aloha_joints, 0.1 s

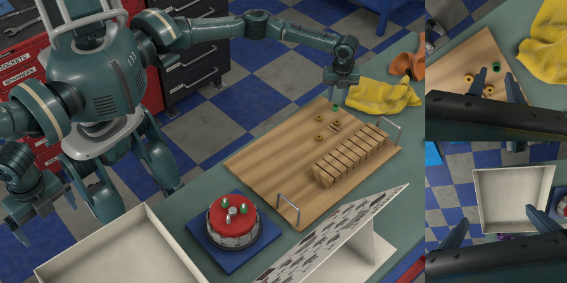R joints -7 118 26 105 -58 99 -155, 360 -389 1187, 0 0 -100, 0 100 0, 110. L joints 75 62 -74 48 83 -88 -66, 494 589 932, 0 0 -100, 78 63 0, 36. Torso joints 415. Base. Camera 1023 -509 2032, -49 46 -74, 73 68 -6
[1.316, 1.078, -1.287, 0.832, 1.445, -1.535, -1.149, 0.33, -0.119, 2.056, 0.453, 1.824, -1.018, 1.723, -2.703, 1.00, 0.415, 0.000, 0.000, 0.000]

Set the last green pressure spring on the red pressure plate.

[1.295, 1.065, -1.286, 0.814, 1.447, -1.512, -1.156, 0.33, -0.120, 2.058, 0.454, 1.823, -1.017, 1.723, -2.703, 1.00, 0.414, 0.000, 0.000, 0.000]
